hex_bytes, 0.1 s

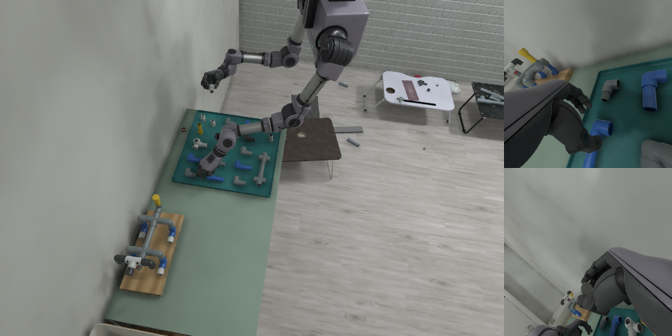R -168 1138 1289, 9 -4 -100, -99 -14 -8, 20, tips 15 28 124, 22 63 126, 5 63 125, -12 43 55, -28 40 51. L -171 1364 930, 0 100 0, 84 0 54, 52, tips 15 -14 124, 24 -82 126, 5 -81 125, -11 -40 66, -27 -38 60. Base. Camera 1428, 2 82 57, 100 -3 0

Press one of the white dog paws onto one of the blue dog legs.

800800800800800800F1080080080080080080080080080080080080080080080080280287E8008008008938007F18007FF81780080080D800800800800800800800800800800
